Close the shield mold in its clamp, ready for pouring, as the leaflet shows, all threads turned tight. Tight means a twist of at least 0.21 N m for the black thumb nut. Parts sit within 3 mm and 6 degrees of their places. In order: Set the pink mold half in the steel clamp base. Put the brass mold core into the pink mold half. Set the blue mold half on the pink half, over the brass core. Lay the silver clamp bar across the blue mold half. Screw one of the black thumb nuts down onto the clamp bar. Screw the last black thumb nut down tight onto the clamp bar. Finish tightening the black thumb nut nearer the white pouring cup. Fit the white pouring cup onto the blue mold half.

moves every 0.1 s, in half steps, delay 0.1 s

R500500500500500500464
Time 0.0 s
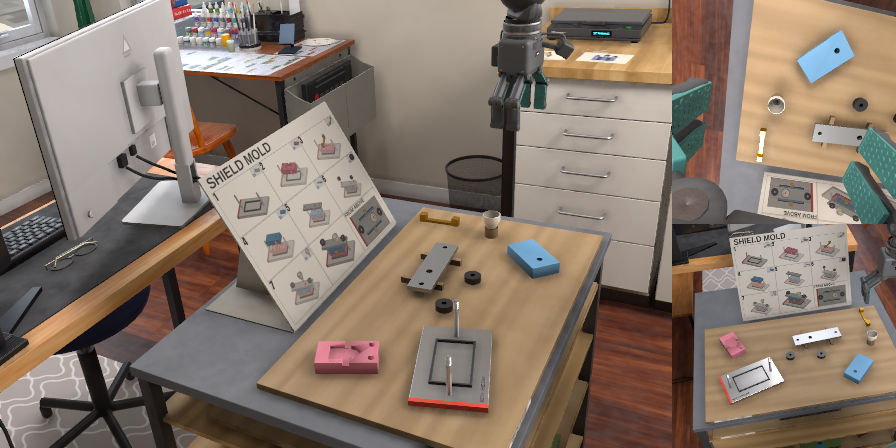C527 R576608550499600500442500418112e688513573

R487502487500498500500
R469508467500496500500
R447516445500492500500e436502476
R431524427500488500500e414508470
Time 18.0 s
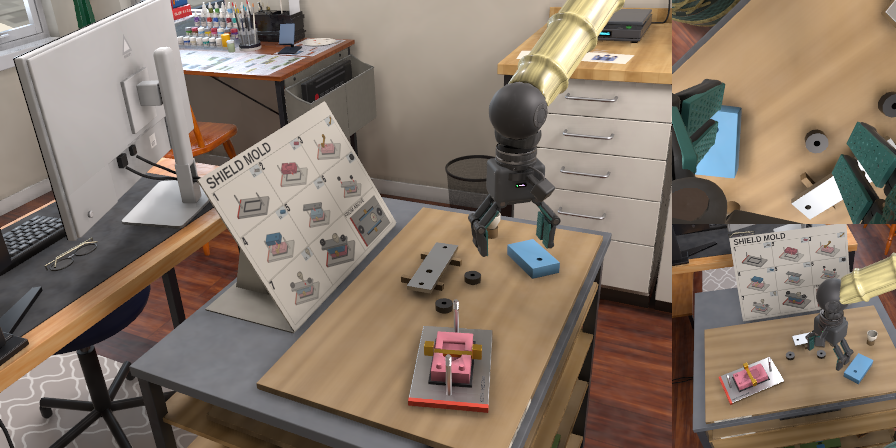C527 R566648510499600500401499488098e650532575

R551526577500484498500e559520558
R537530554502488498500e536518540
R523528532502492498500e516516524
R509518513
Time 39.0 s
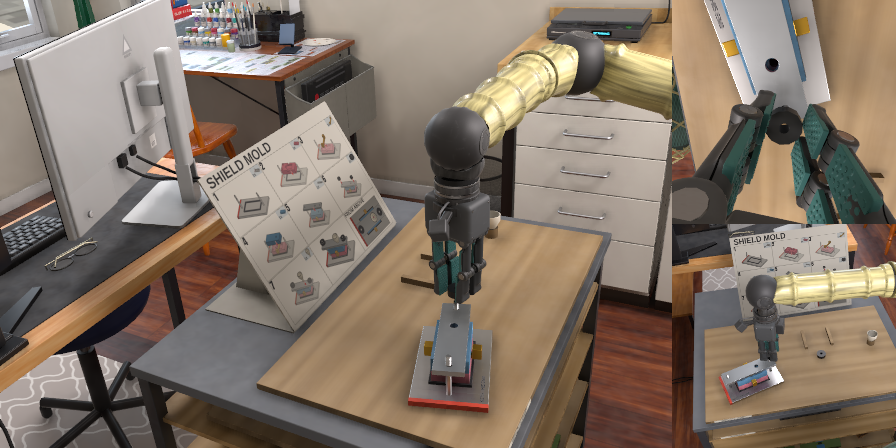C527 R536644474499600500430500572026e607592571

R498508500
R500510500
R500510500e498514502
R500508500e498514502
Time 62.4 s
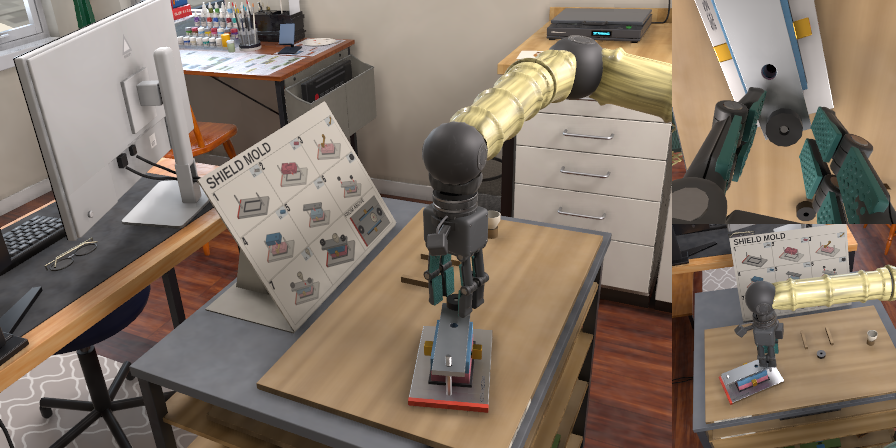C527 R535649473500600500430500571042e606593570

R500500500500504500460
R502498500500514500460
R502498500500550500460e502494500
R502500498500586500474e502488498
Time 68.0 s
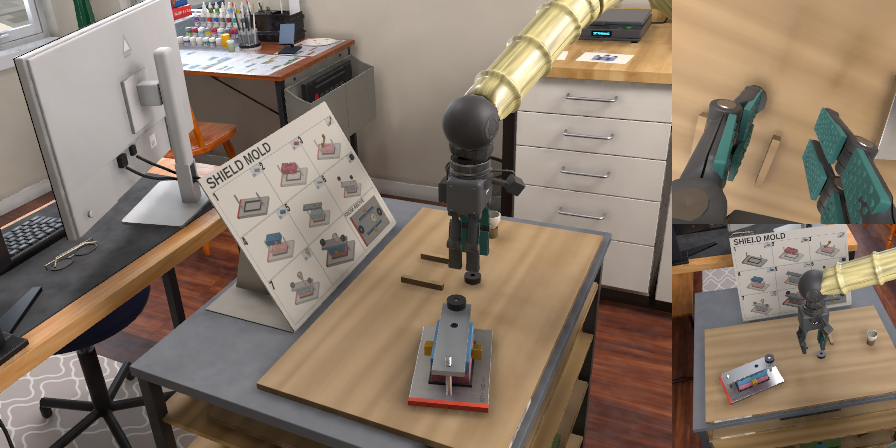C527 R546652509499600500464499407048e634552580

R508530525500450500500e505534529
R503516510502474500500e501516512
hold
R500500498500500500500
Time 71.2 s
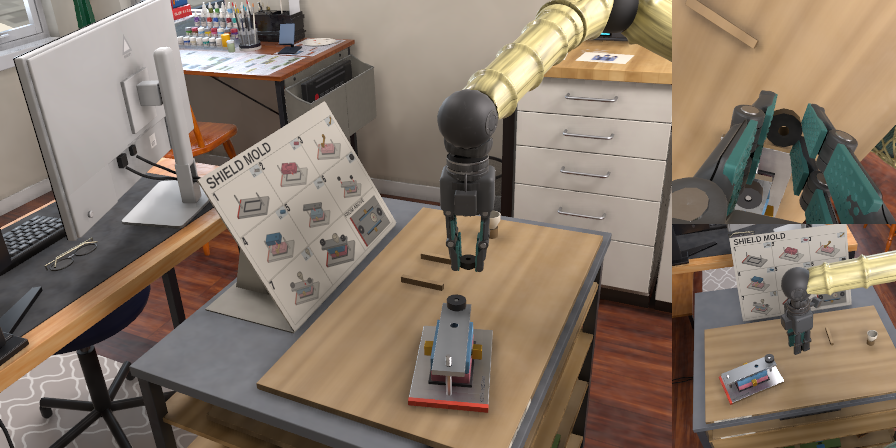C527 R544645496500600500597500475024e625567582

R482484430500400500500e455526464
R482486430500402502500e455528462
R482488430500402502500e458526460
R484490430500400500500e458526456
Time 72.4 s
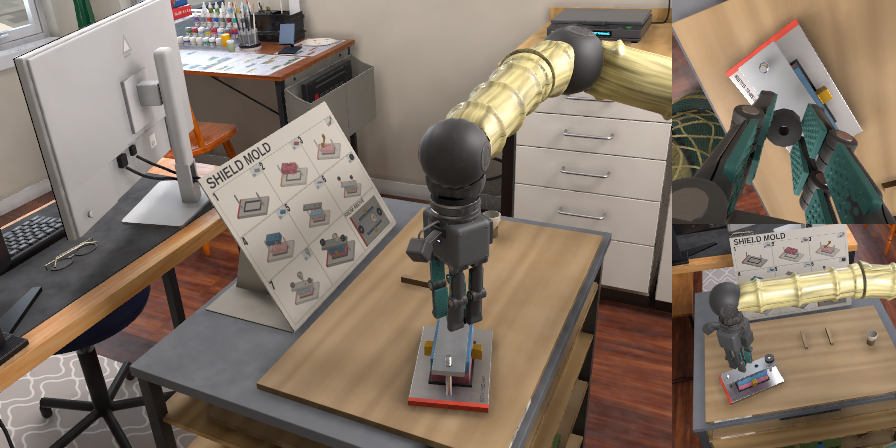C527 R532640449500600500450500587024e598585551

R493520467500450502500e484522474
R498514484500474502500
hold
R500500500
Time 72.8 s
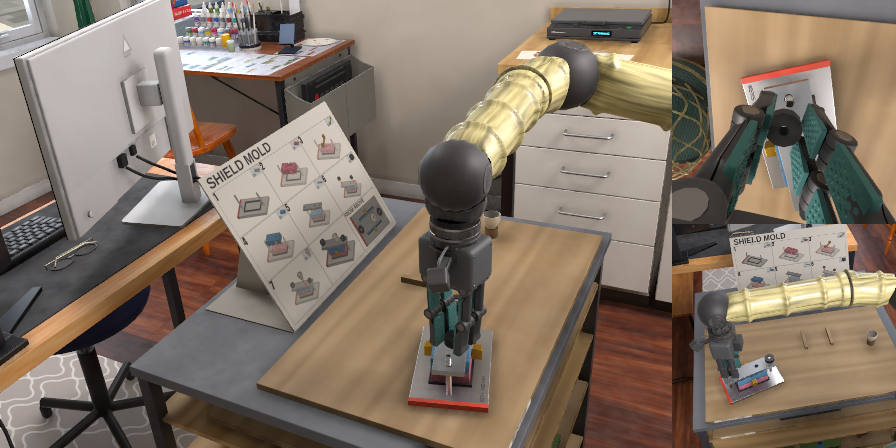C527 R530644443499600501425499566024e594589545

hold
R498500500
R493500493498500498500
R487502487
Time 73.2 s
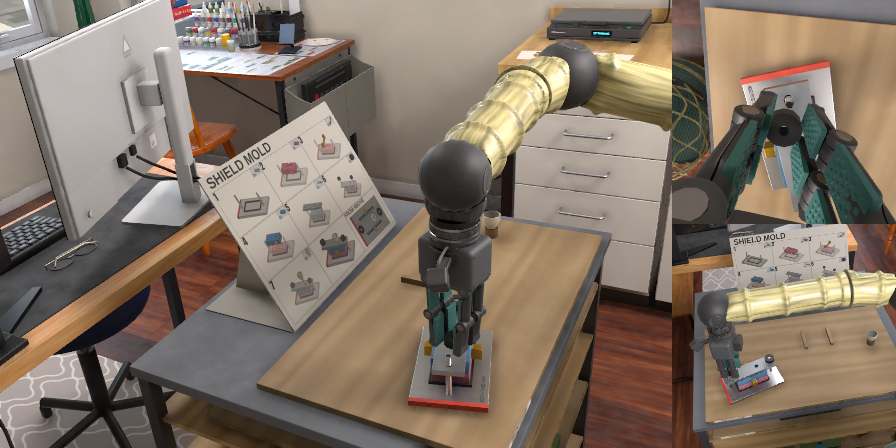C527 R530644443499600500425499566024e594589545

R487502485
R493502489
R496504496
R498508500
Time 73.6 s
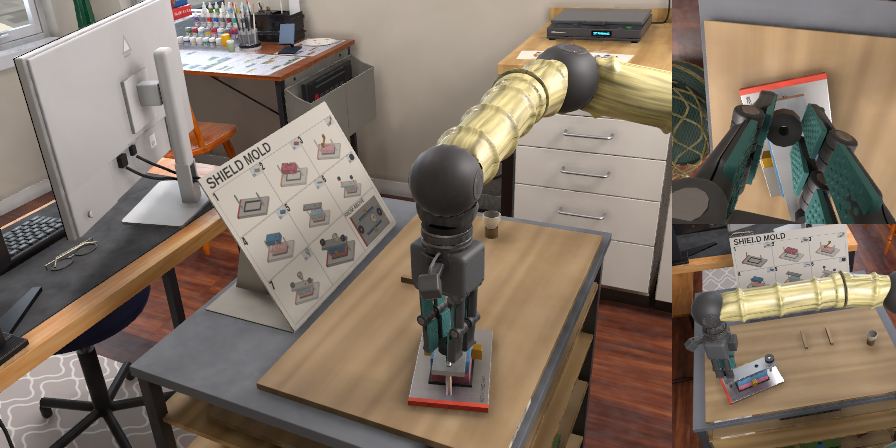C527 R528644440500600500425500566024e592590542

R500510500
R500510500
R500508500
hold
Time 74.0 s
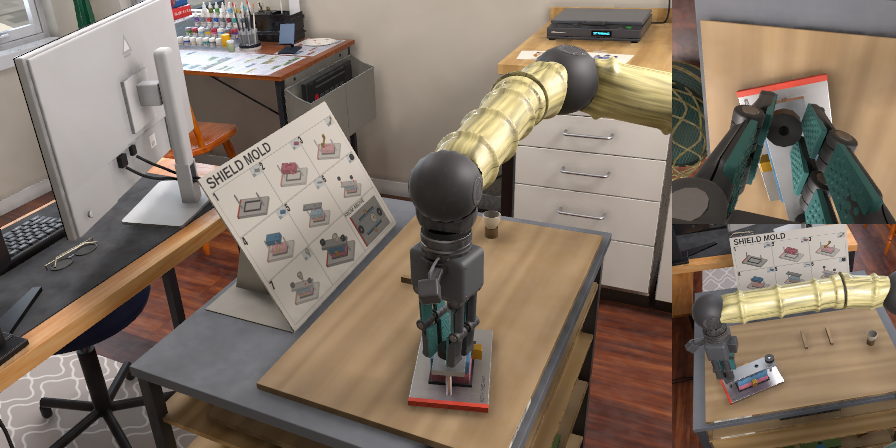C527 R527646440500600500425500566024e592590542

hold
hold
R500506500
R500512500500508500500e498510500
R500510500500542500500e498504498
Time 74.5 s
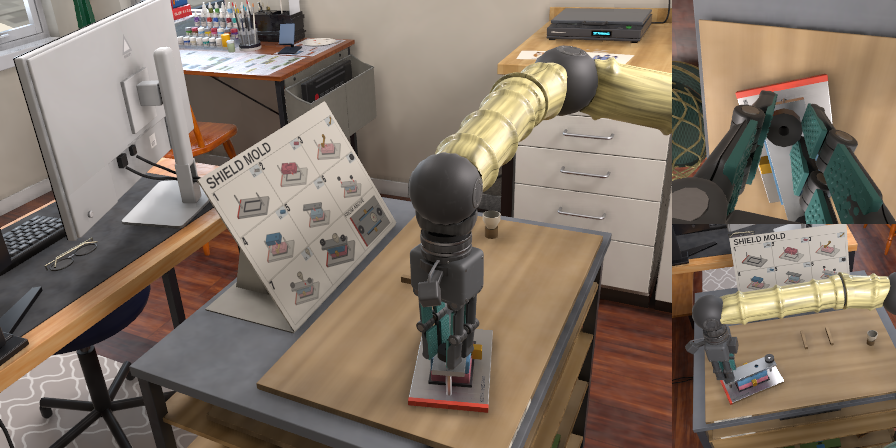C527 R527647440500600500425500566024e592591542

R500502498500580500500e502488498
R500502498500598500500e503476494
R500502498500602500500e504476496
R500502498500602500500e504478496
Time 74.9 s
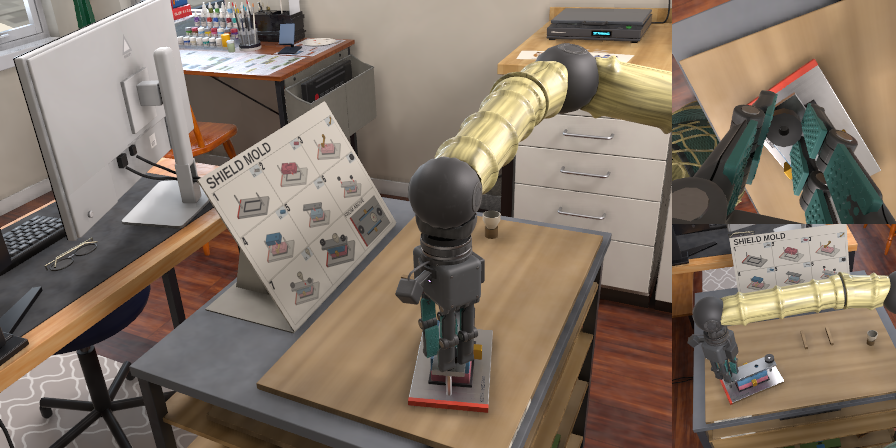C527 R527648440500600500466501594024e593589541

R500502498500602500500e505476494
R498502498500602500500e505474492
R498502498500604500500e505474492
R498502498500606500500e507470493
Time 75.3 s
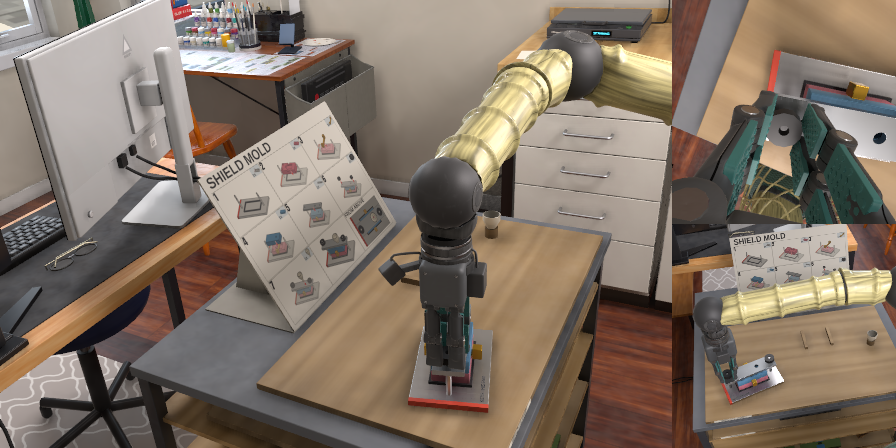C527 R527648440500600499541501591024e594583540

R498502498500606500500e507468491
R498502498500606500500e507468489
R498502498500606500500e507466487
R498502498500608500500e509464487
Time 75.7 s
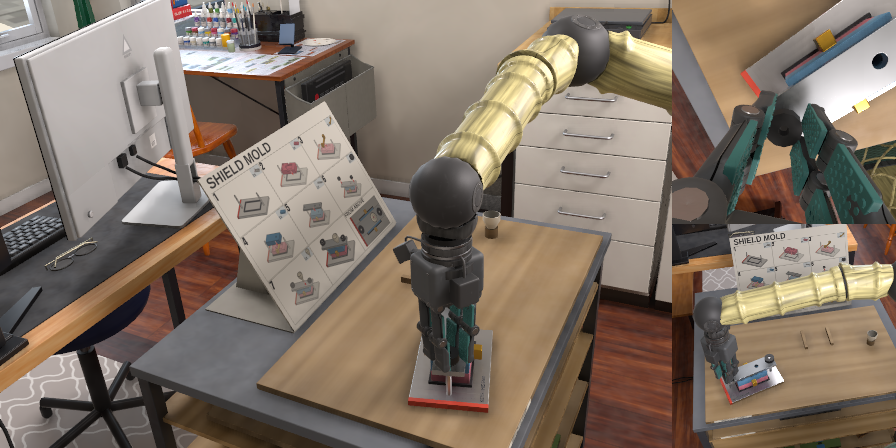C527 R527648440500600499594501534024e595577539

R500502498500608500500
R500502498500606500500e510462483
R500502498500606500500
R500502498500606500500e510462477
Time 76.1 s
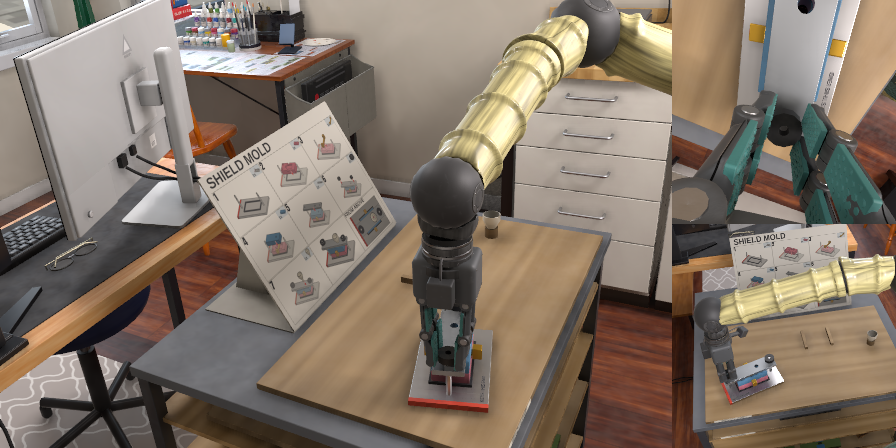C527 R527648440499600499594501465024e598568536

R500502498500606500500
R500502498500608500500e515458473
R500502498500606500500
R500502498500606500500e515458467
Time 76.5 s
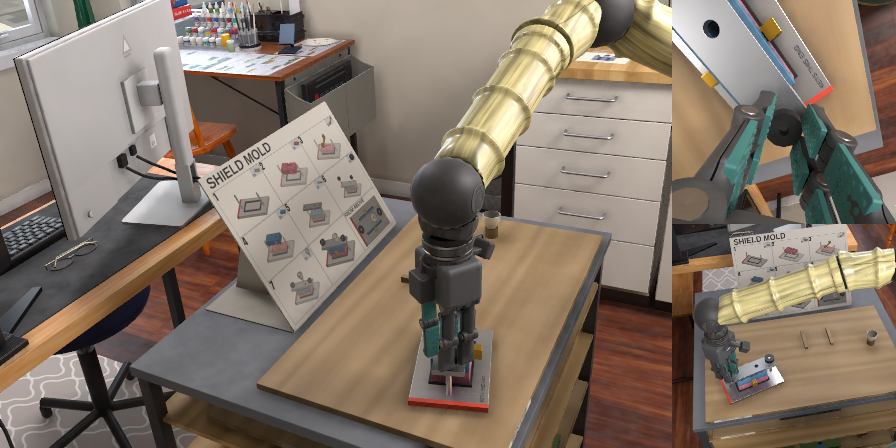C527 R527648440499600500530500405024e601559531

R500502498500606500500
R500502498500606500500e518456461
R500502498500606500500
R500502498500602500500e518460458
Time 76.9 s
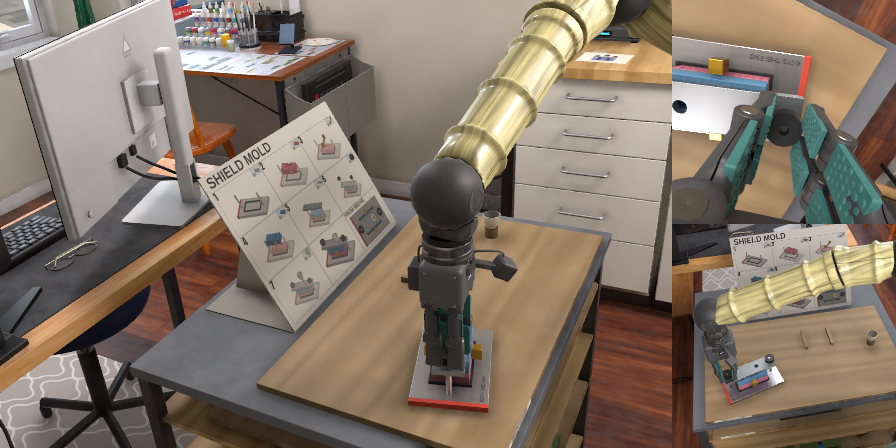C527 R527648440499600500453500412024e604549523

R500502498500594500500e513472465
R500502498500588500500e506486482
R500502498500588500500e498500498
R500502498500588500500e498502498
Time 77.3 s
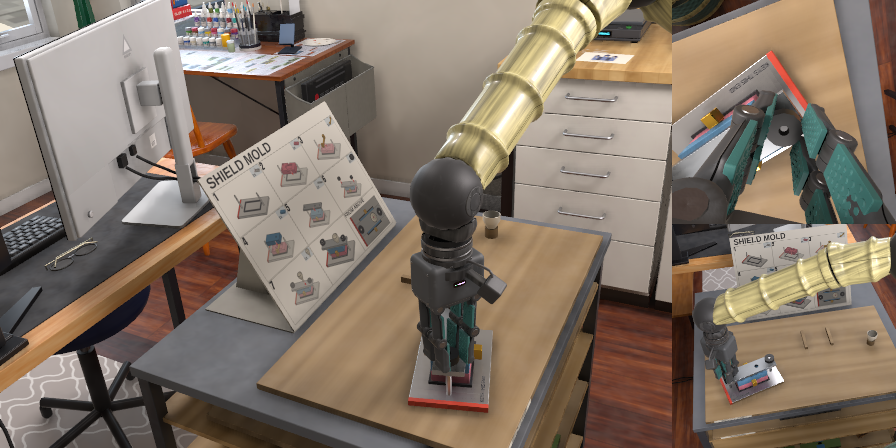C527 R527648440499600500406500465024e607542516

R500502498500588500500e498504500
R500502498500588500500e500500498
R500502498500568500500e501496494
R500502498500534500500
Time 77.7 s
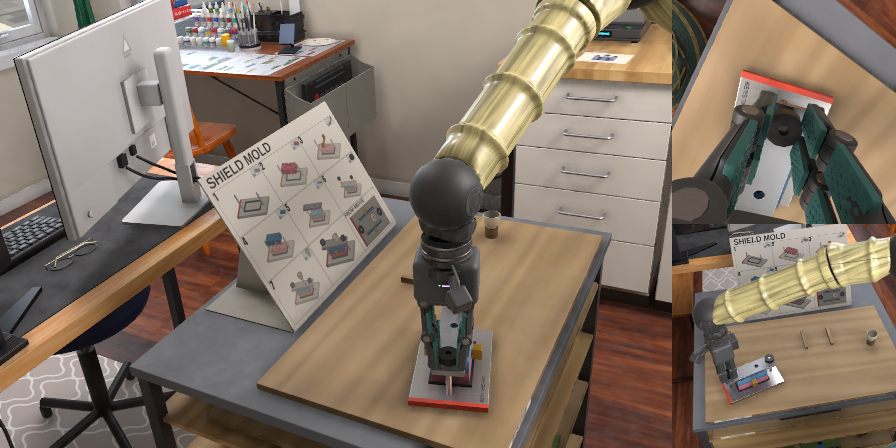C527 R527648440500600500405500531024e607542516

hold
hold
R500502498500480500517
R500500498500458500500
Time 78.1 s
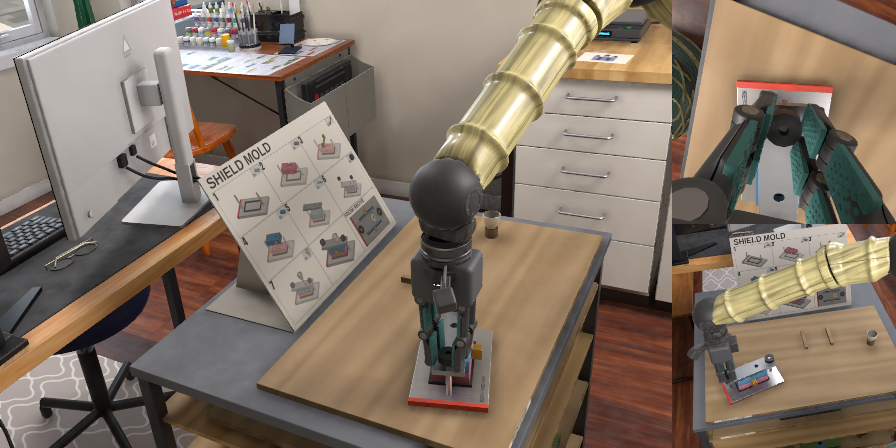C527 R527648440500600500411500545024e608542515

R500500500498428500500e484534539
R500498502498402500500e479546550
R500500504500390500500e477552548
R500500500502388500500e478550542
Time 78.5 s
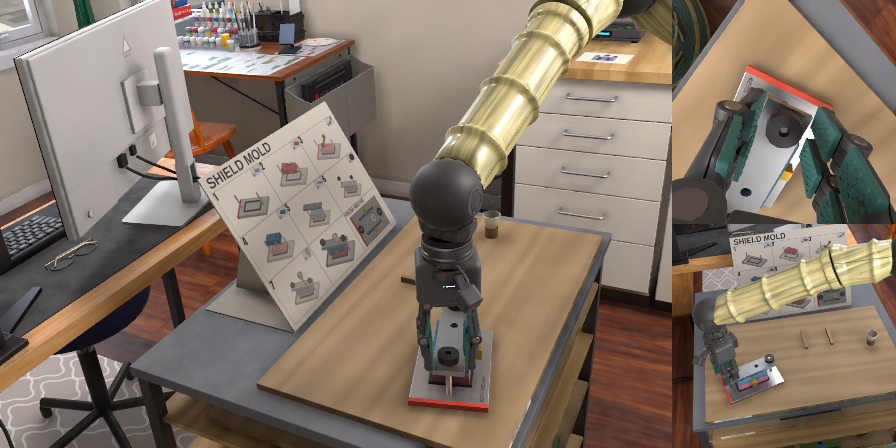C527 R527648440500600499400500496042e605548522

R500500500500390500500
R498498500500390500500e483548533
R498500500500392500500
R498500500500394500500e484546525
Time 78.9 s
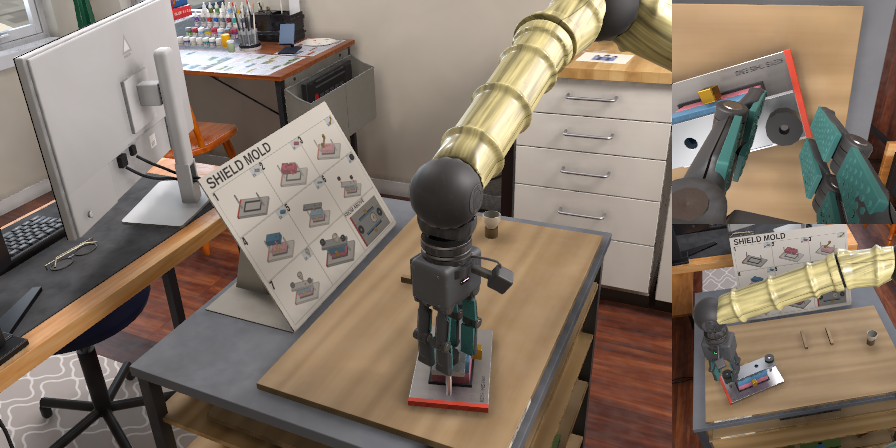C527 R527648440499600500436499423042e601558530

R500498498500394500500e484546523
R500500498500394500500e486542519
R500502498500394500500e487540515
R500500498500394500500e489540515
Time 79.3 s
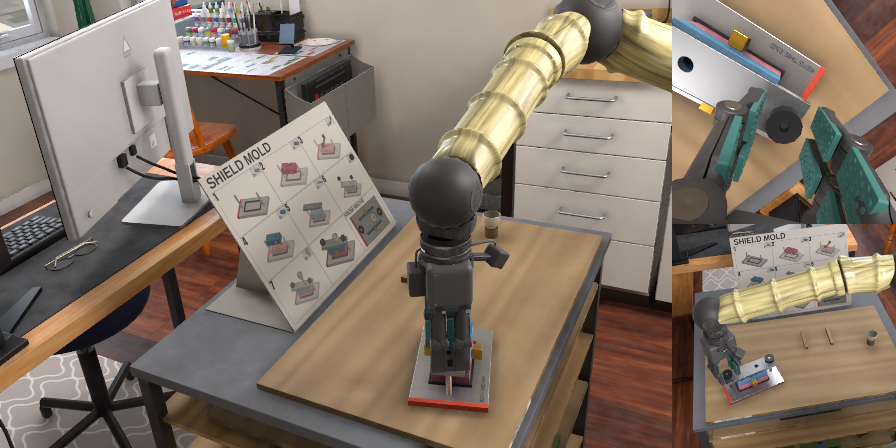C527 R527648440499600500511500401042e598568535

R502500498500394500500e489538513
R502500498500396500500e491536511
R502502498500396500500e491534509
R500502500500394500500e491536509
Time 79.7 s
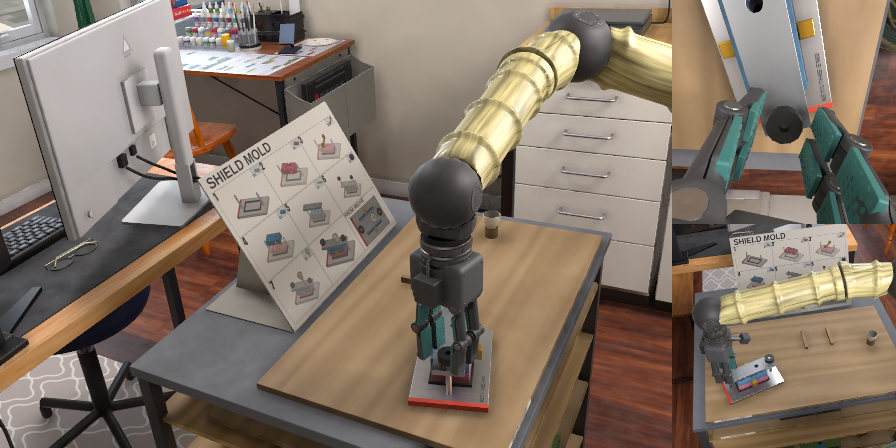C527 R527648440500600499579500438042e595576538

R500500500500394502500e493530509
R502500498500394502500e493530507
R502500500502396500500e493530505
R502500500500396500500
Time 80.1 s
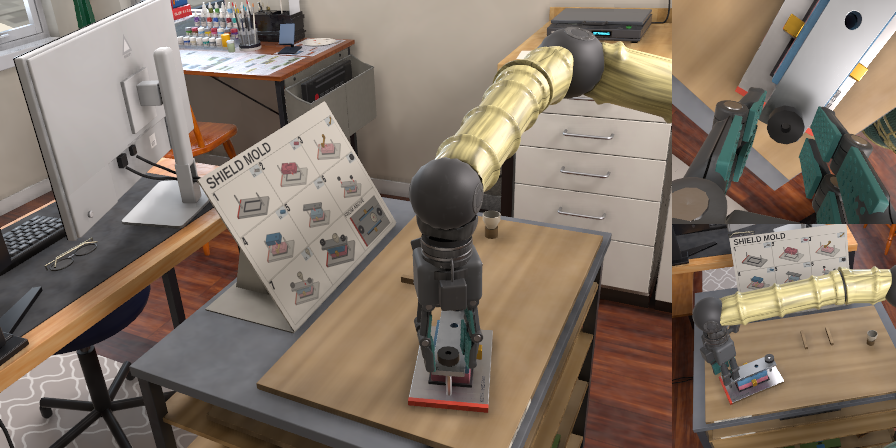C527 R527648440499600499599501513042e594583540

R500500502500394500500e495524506
R502500500500396500500e495528506
R500500500500400500500e496526504
R500500500500400500500e496522502
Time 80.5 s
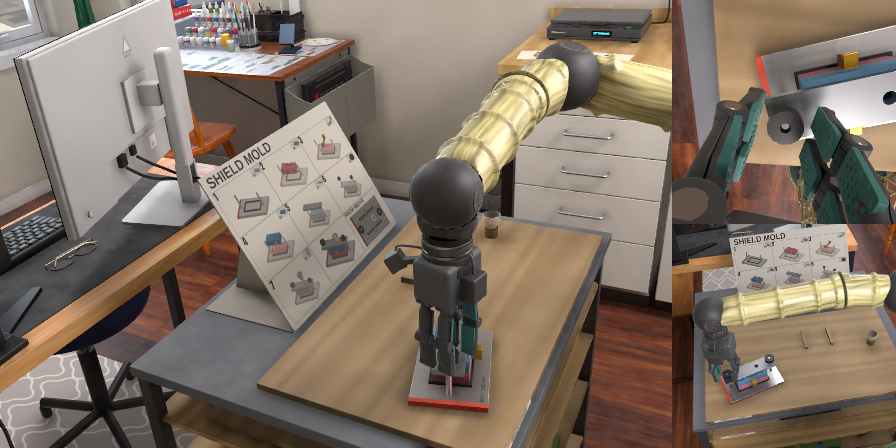C527 R528648440500600499560501580042e592589541

R500500500500398500500e496522502
R500500502500400500500e496516500
R500500502500400500500e498520504
R500500500500400500500
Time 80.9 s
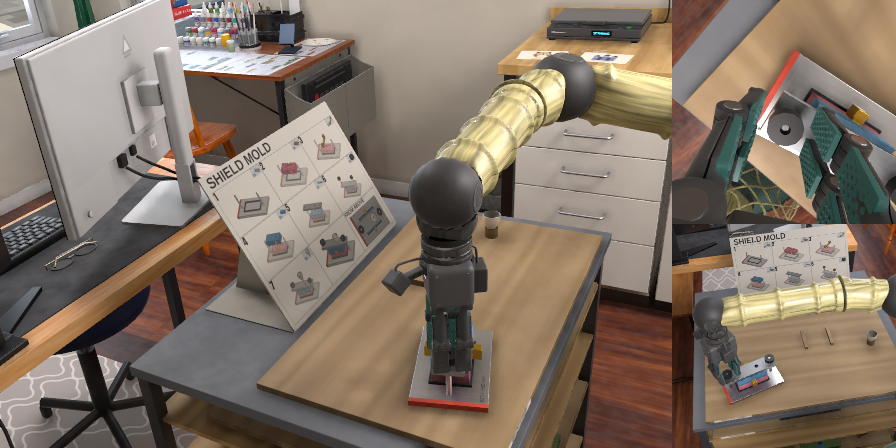C527 R527648440500600500489500599042e592594542

R500500500500398500500e498518502
R500500500500422500500
R500500500500462500500
hold
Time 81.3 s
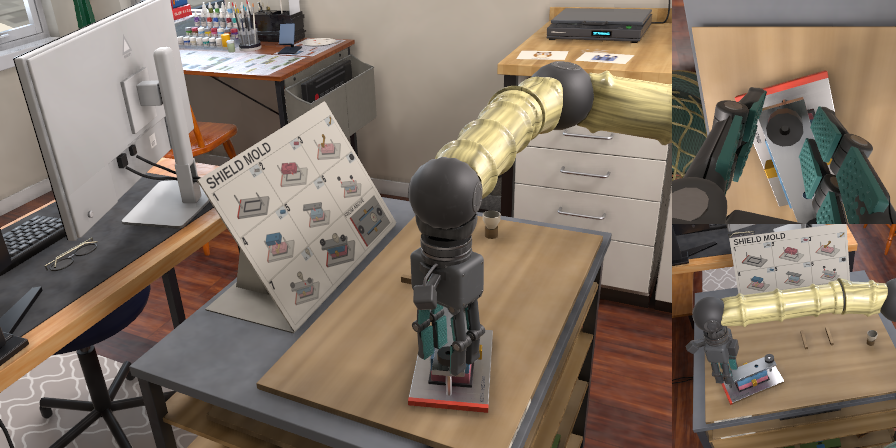C527 R527648440500600500428500569042e591597542

hold
hold
R502500502500520500460e500504502
R502500500500542500460
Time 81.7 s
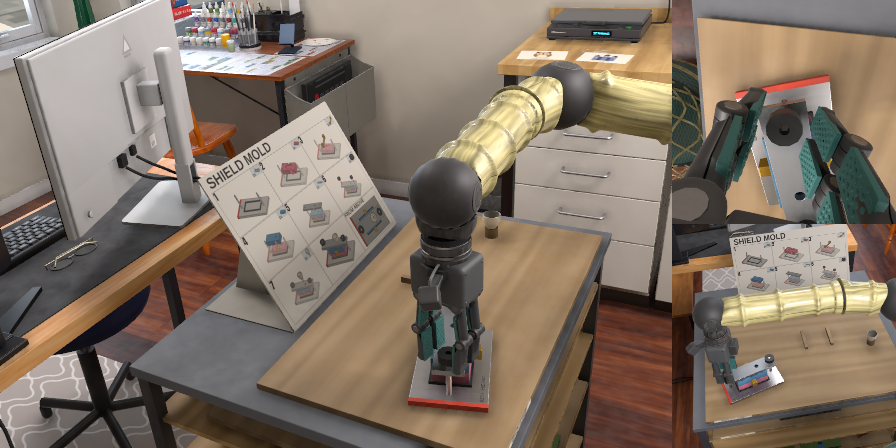C527 R527648440500600500425500566042e591597542

R502500500500568500460e502488500
R500500500500590500472e502484498
R500500498500600500500e504482500
R500500498502602500500e502482496
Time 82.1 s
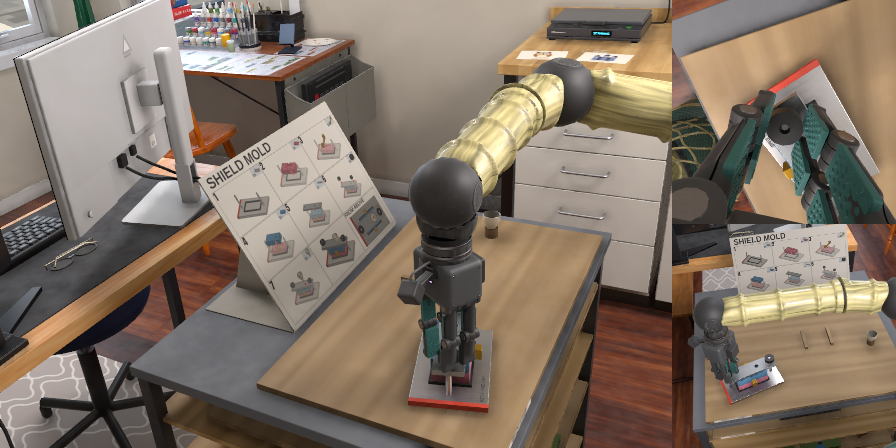C527 R528648440500600499455501589027e592595542

R500500498502600500500
R500500498502600500500e504478496
R500500498502602500500e503480494
R500500498500602500500e503478494
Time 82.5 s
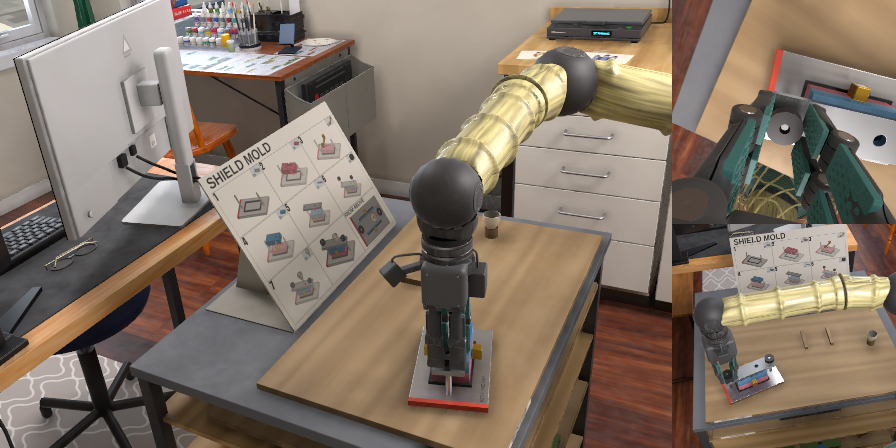C527 R528648440500600499538501593027e592591542

R500500498500602500500e504476496
R500500498500604500500e505474494
R500500498500606498500e505474492
R500500498500606498500e505472490
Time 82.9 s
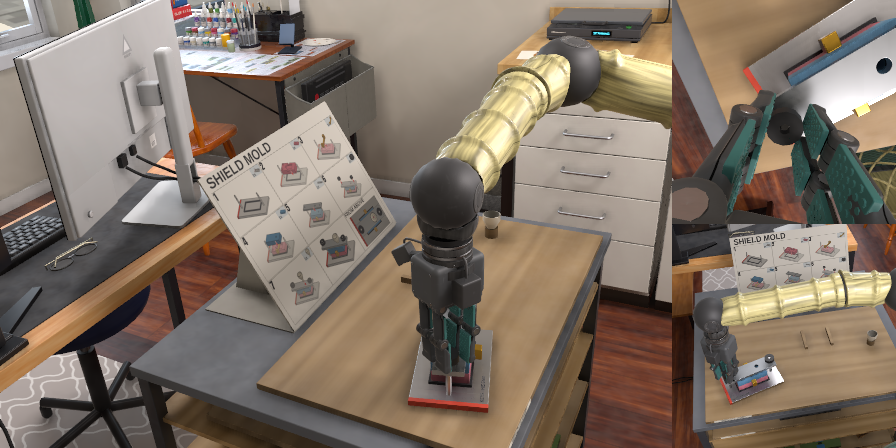C527 R527648440499600499592501540027e593586541

R500500498500606500500e505470490
R500500498500604500500e505470488
R500500498500604498500e507470489
R500500498500606498500e507470489
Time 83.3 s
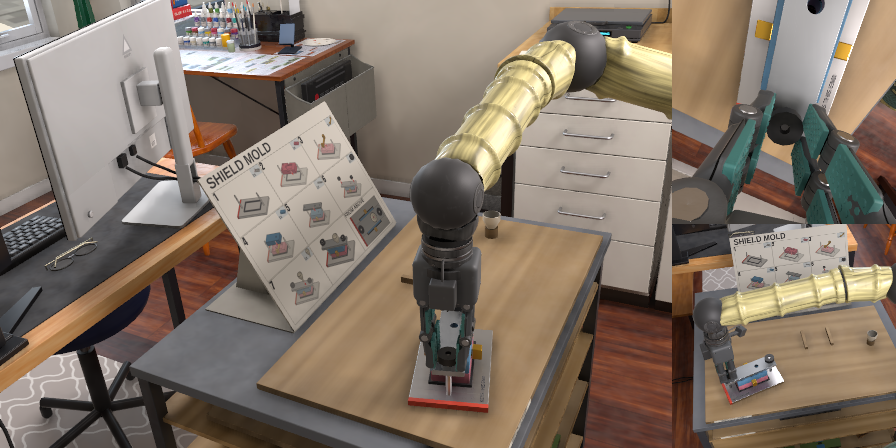C527 R527648440499600500593501462027e595579539

R500500498500606500500
R500500498500606500500e509464487
R498500498500606500500
R500500498498606500500e509466485
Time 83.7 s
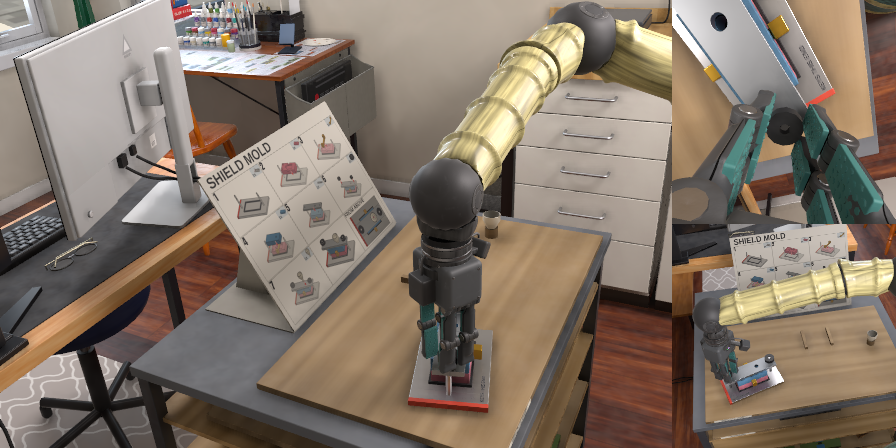C527 R527648440499600500538500407027e596571537

R500500498500606500500
R500500498500606500500e512460479
R500500498500608502500e514460479
R500500498500610500500e516456475
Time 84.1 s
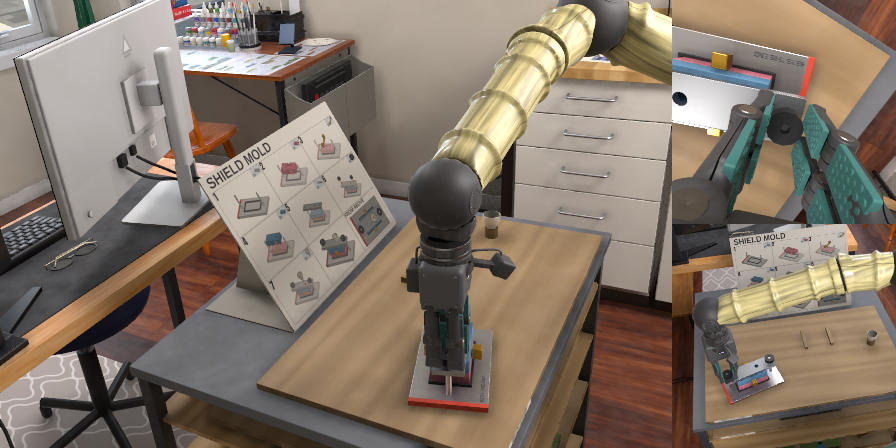C527 R527648440500600500459500409027e599563532

R500500498500612500500e517454469
R500500498500612502500e519452466
R500500498500610502500
R500500498500610500500e522450456
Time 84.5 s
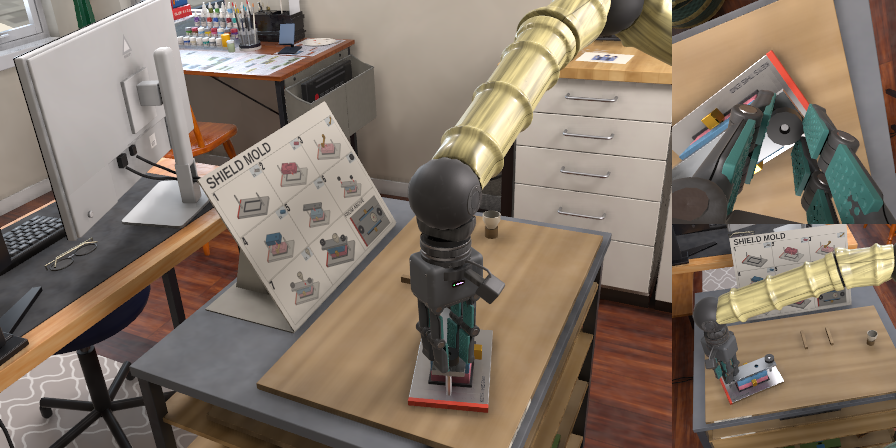C527 R527648440500600500409500459027e603553526

R500500498502612500500e520454454
R500500498502582500500
R500500498502538500500
hold
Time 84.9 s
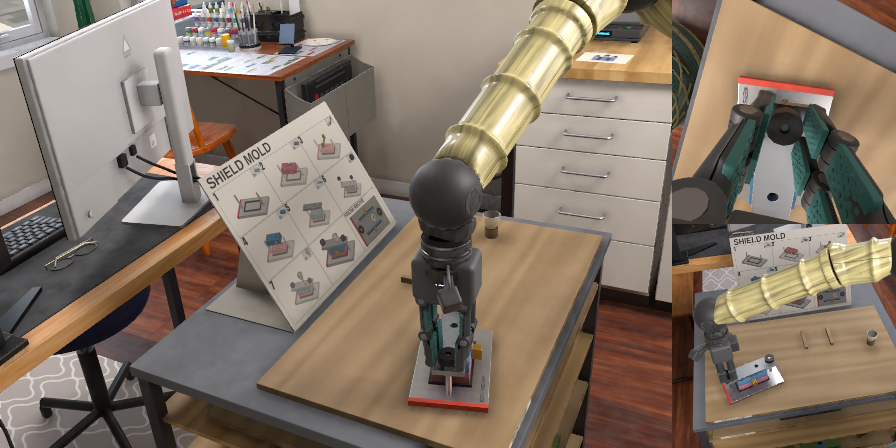C527 R527648440500600500407500538027e607544517

hold
R500500500500480500515
R500500500500456500500e490520523
R500500502500426500500
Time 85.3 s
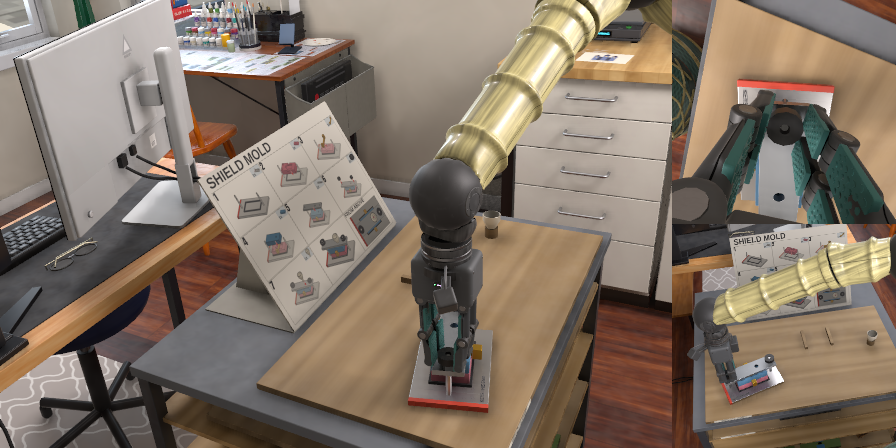C527 R528648440500600500409500541033e607543517

R498500502500402500500e480544544
R498500500500392500500
R498502500500390500500e480550540
R500500500500388500500e480552538
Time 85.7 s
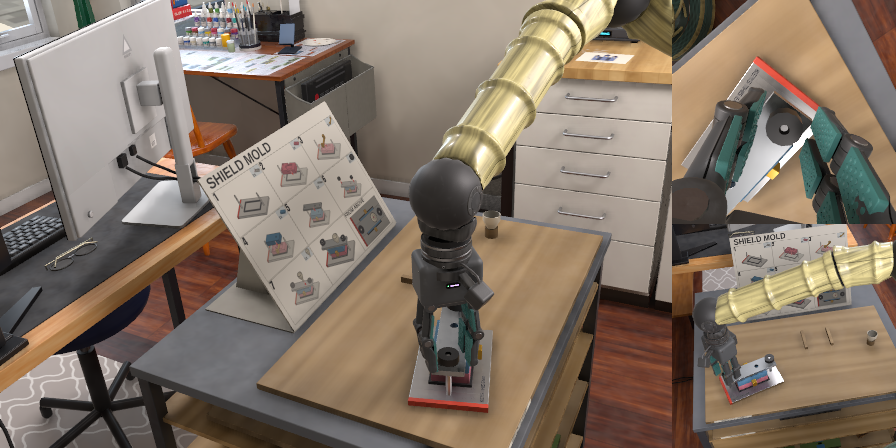C527 R527648440500600500403500476042e603552525

R500500500500390500500e483550533
R498500498500392500500e483546527
R498500498500394500500e484546523
R498500498500394500500
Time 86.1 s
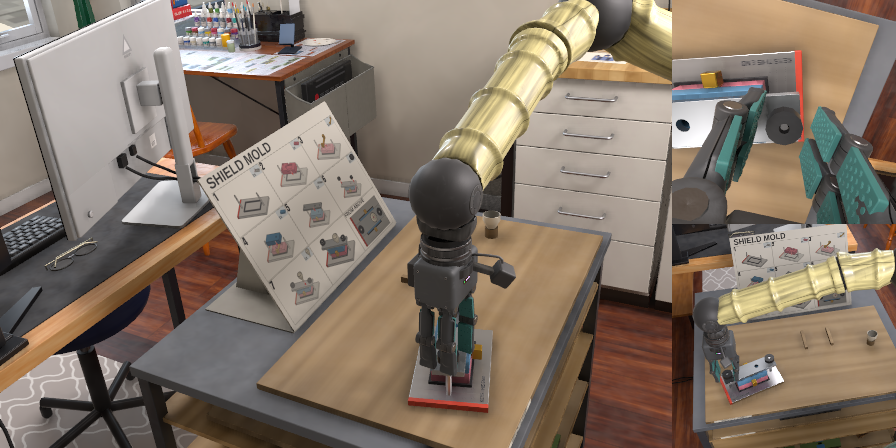C527 R527648440499600500453500412042e599563532

R500500498500394500500e488542519
R502500498500394500500
R502502498500394500500e489540515
R500500498500396500500e489540513
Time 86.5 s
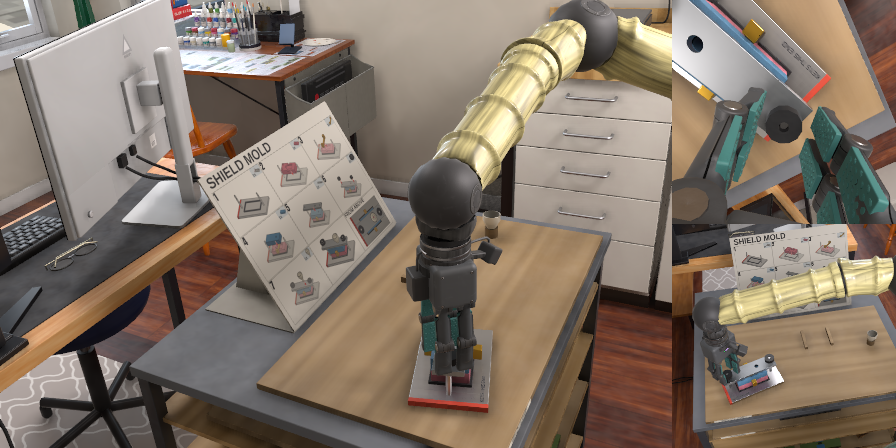C527 R527648440499600499530500405042e597571537

R500500498500394500500e491538511
R502500500500394500500e493532509
R502500500500396500500e493532509
R500500500500396500500e493530507
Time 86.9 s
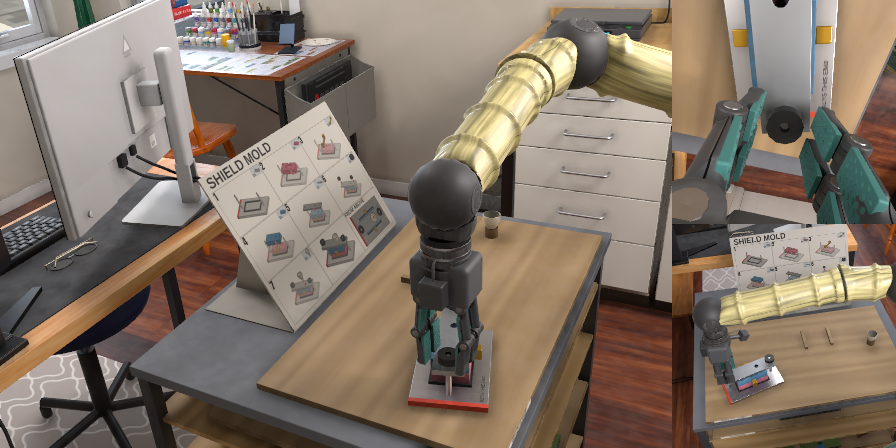C527 R527649440500600499589500455042e595579539

R502502500500394500500e493530507
R502500498500394500500e493528505
R502500500500394500500e494526503
R500500500500396502500e495526506
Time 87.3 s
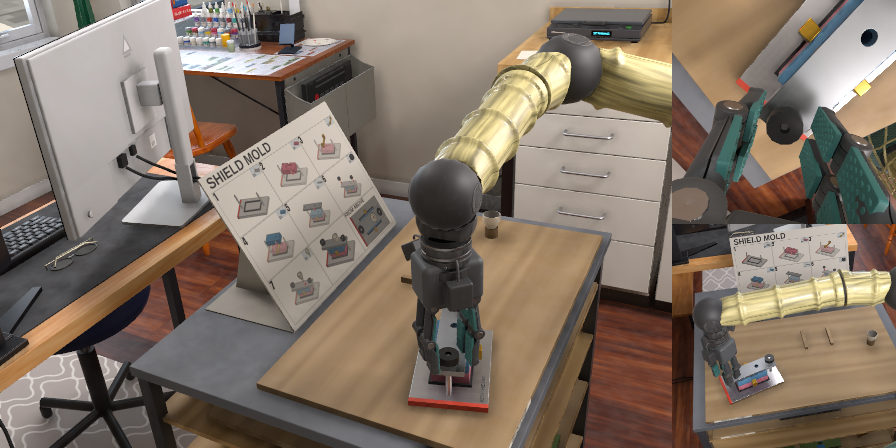C527 R527649440500600499595500532042e593586541

R500500500500398502500e496524504
R502500502500398500500e494522499
R502500500500398500500e496520502
R500500500500400500500e496522502
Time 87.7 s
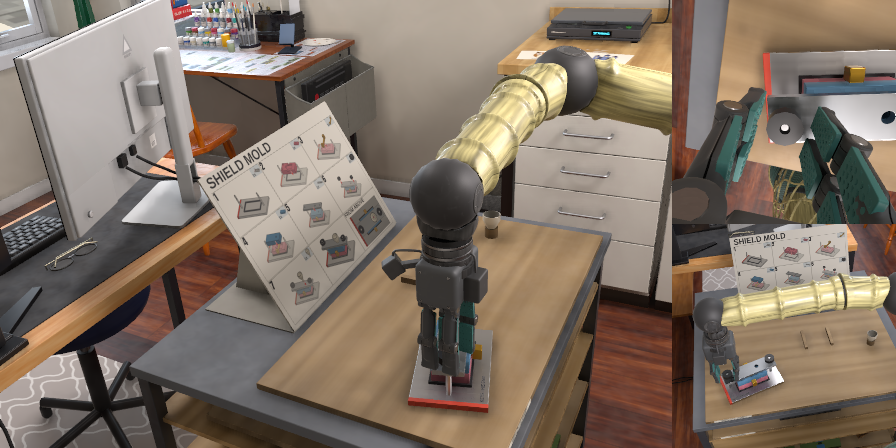C527 R528649440500600500544500590042e592591542

R500500502500400500500
R500500500500400500500e498516502
R500500500500398500500e496520500
R500500500500398500500e496520500
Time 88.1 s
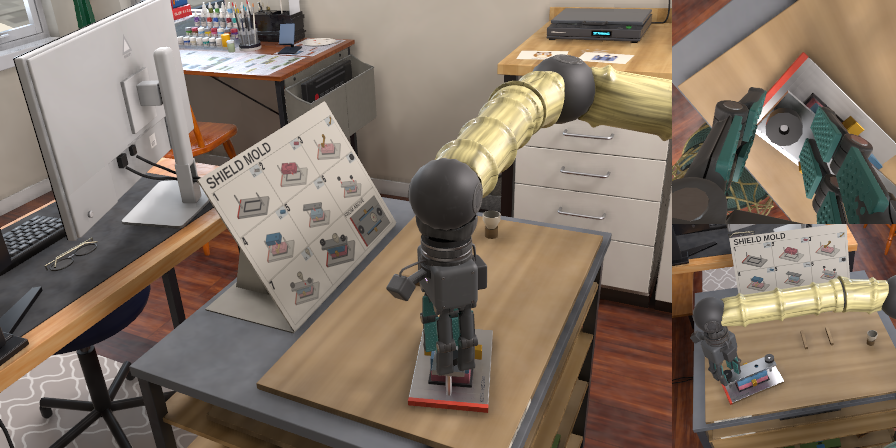C527 R528649440500600500471500596042e591595542

R498500502500422500500
R500500500500462500500
hold
hold
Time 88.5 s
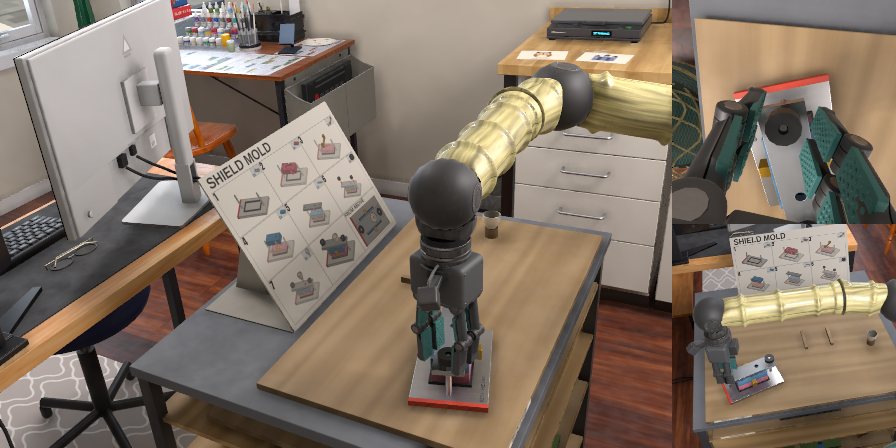C527 R527649440500600500425500566042e591597542

hold
R502500500500520500460e500500500
R502500500500542500460
R500500500500568500464e502490500
